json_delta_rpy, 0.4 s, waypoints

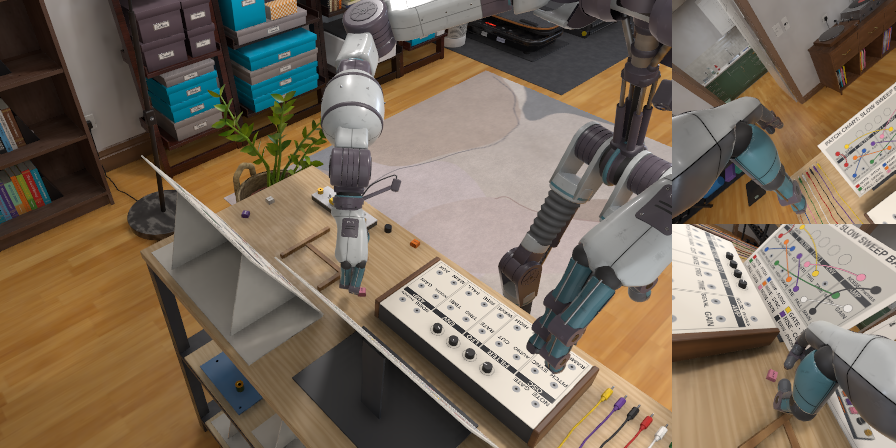R 726 -34 32, 0 0 -100, 61 79 0, 9, tips 24 37 134, 26 79 135, 9 54 93. L 771 487 484, 0 0 -100, -100 0 0, 119, tips 22 14 152, 30 -130 154, 6 -130 154. Base. Camera 1186 669 936, -38 -65 -66, -86 52 -1

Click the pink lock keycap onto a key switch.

{"right": {"position": {"x": -5.9, "y": 11.9, "z": -21.7}, "grip": 0.08, "thumb": {"thumb_x": 0.6, "thumb_y": -0.5, "thumb_z": 0.4}, "index": {"index_x": -0.4, "index_y": 0.0, "index_z": -0.1}, "middle": {"middle_x": 0.0, "middle_y": 0.0, "middle_z": 0.1}}, "left": {"position": {"x": 0.0, "y": 0.4, "z": -0.7}}, "base": {"forward": -0.1, "left": 0.1, "turn_left": 0.0}}
